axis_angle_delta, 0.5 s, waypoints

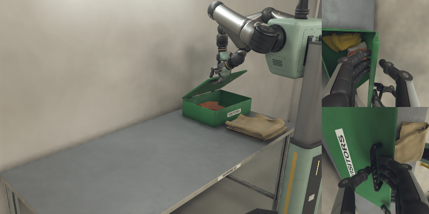R 602 -42 312, -17 -2 -99, -97 -17 17, 13, tips 0 -17 144, 23 14 146, 0 14 146, -23 14 146. L 543 104 309, 73 11 -67, 66 13 74, 18, tips 0 18 145, 23 -17 147, 0 -17 147, -23 -17 147. Base. Camera -945 1437 814, 80 -50 -34, -53 -85 2

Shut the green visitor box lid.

right position: -0.1 0.0 -0.3; gripper: 0.0; thumb: 0.0 1.5 -0.4; index: 0.0 -0.8 -0.2; middle: 0.0 -0.8 -0.2; ring: 0.0 -0.8 -0.1
left position: 0.2 0.0 0.2; rotation: 0.09 -0.96 0.26 0.3; gripper: 1.2; thumb: 0.0 0.0 0.0; index: 0.0 0.4 -0.1; middle: 0.0 0.6 -0.2; ring: 0.0 0.8 -0.3
base: 0.0 0.0 0.0
